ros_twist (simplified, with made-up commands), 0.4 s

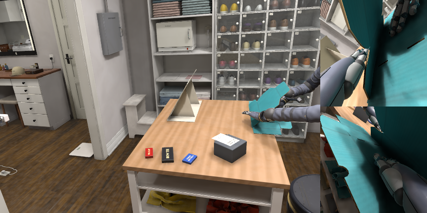R 422 -48 799, 19 27 -94, 70 64 33, 29, tips 55 104 75, 27 142 99, 4 154 101, -18 145 97, -40 123 85. L 558 154 837, 30 -26 -92, -31 88 -36, 26, tips 46 -108 73, 27 -144 97, 4 -154 102, -18 -145 97, -40 -123 85. Base. Camera 648 1600 1523, 31 -88 -36, -95 -31 -7

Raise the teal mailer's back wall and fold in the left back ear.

right_twist: {linear: {x: 0.000, y: 0.000, z: 0.000}, angular: {x: 0.00, y: 0.00, z: 0.00}}
right_gripper: {position: 0.014}
right_thumb: {thumb_x: 0.000, thumb_y: 0.000, thumb_z: 0.000}
right_index: {index_x: -0.001, index_y: -0.001, index_z: -0.003}
right_middle: {middle_x: 0.002, middle_y: -0.002, middle_z: 0.004}
right_ring: {ring_x: 0.002, ring_y: -0.003, ring_z: 0.000}
right_little: {little_x: 0.000, little_y: 0.002, little_z: -0.005}
left_twist: {linear: {x: 0.069, y: 0.000, z: 0.043}, angular: {x: -0.02, y: 0.09, z: -0.04}}
left_gripper: {position: 0.036}
left_thumb: {thumb_x: 0.013, thumb_y: 0.007, thumb_z: 0.003}
left_index: {index_x: 0.000, index_y: 0.000, index_z: 0.000}
left_middle: {middle_x: 0.000, middle_y: 0.000, middle_z: 0.000}
left_ring: {ring_x: 0.000, ring_y: 0.000, ring_z: 0.000}
left_little: {little_x: 0.000, little_y: 0.000, little_z: 0.000}
cmd_vel: {linear: {x: 0.000, y: 0.000}, angular: {z: 0.000}}
